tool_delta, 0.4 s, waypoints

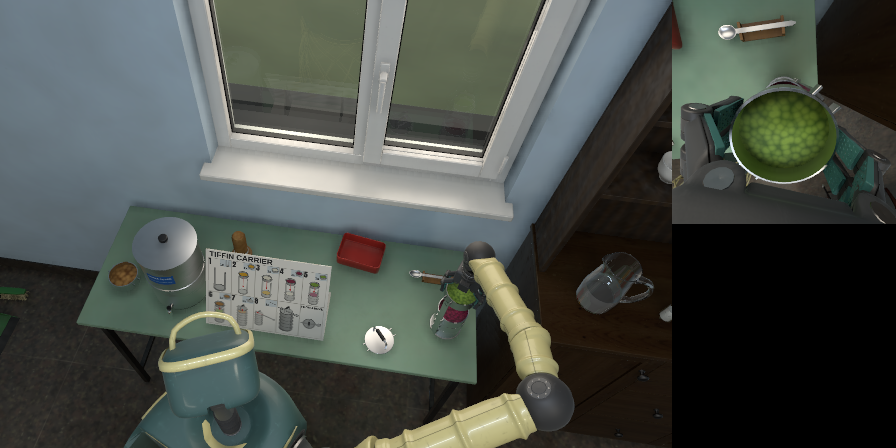R 460 1486 770, 1 100 -1, 84 -1 -54, 102. Base. Camera 1735, 3 82 57, 100 -4 0

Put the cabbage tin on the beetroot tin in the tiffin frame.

R500501545501501500490 B500500500
